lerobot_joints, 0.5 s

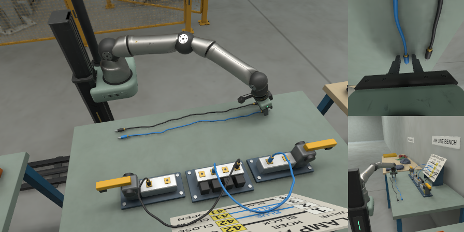R joints 15 77 -54 44 -105 -62 122, 738 -375 15, 40 0 -91, -1 100 0, 31. Torso joints 521. Base. Camera 201 -990 821, 9 64 -76, 98 -18 -3
{"j1.pos": 14.6, "j2.pos": 77.4, "j3.pos": -54.2, "j4.pos": 43.7, "j5.pos": -104.8, "j6.pos": -62.2, "j7.pos": 121.8, "grip.pos": 28, "t1.pos": 521.3, "forward.pos": 0.0, "left.pos": 0.0, "turn_left.pos": 0.0}

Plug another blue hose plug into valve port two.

{"j1.pos": 14.6, "j2.pos": 77.3, "j3.pos": -54.2, "j4.pos": 43.8, "j5.pos": -104.8, "j6.pos": -62.2, "j7.pos": 121.9, "grip.pos": 0, "t1.pos": 521.4, "forward.pos": -0.2, "left.pos": 0.0, "turn_left.pos": 0.0}
